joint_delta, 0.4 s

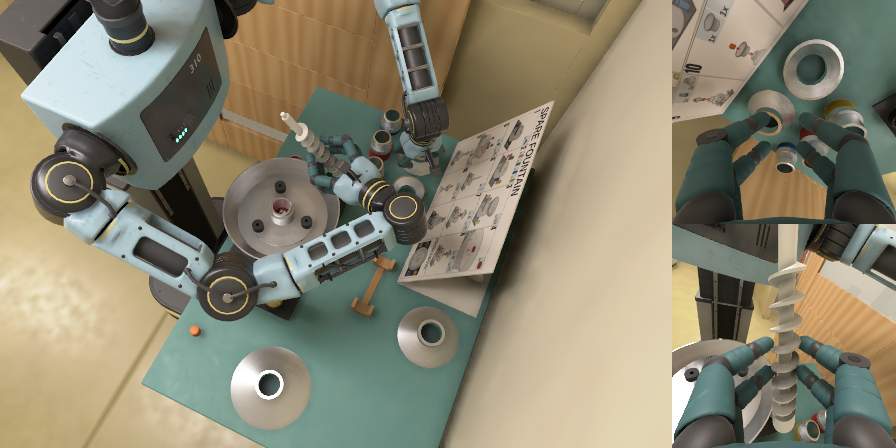R joints 61 6 -60 66 128 -108 -17, 343 63 313, -87 40 -29, 28 89 36, 23, tips 18 -18 130, 19 21 131, -19 20 131, -19 -19 130. L joints 90 44 -115 92 -99 77 -85, 485 270 112, -3 24 -97, -73 -67 -14, 29, tips 18 23 131, 19 -22 131, -19 -22 131, -19 22 131. Torso joints 737. Base. Camera 570 -400 1143, -16 38 -91, 91 42 1

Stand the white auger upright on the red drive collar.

R384643485675603550673485t500518493i500469484m500469484r500529485 L498499499499499499500501t500500500i500500500m500500500r500500500 T501 B500500500
